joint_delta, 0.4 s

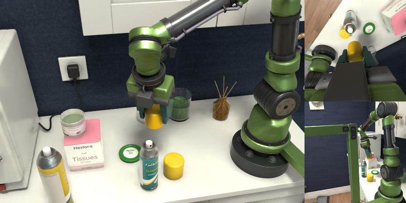R joints 6 6 6 109 -39 90 -72, 317 -48 1058, -17 -20 -97, 76 -65 0, 47. Camera 517 498 1516, -27 -76 -59, -94 33 0

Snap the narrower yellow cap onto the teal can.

R463555526446496515555498
